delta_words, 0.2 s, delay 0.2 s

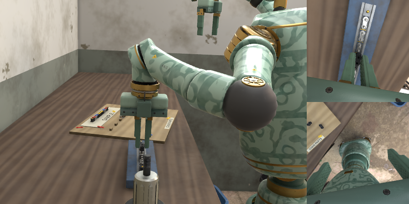R 212 33 1344, 0 100 0, 59 0 81, 110. L -14 294 792, 0 100 0, 100 0 3, 11. Camera 1205, 1 23 97, 100 -5 0

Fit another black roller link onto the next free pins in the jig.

R right 0 L left 1 down 6 tipaway 0 close 3
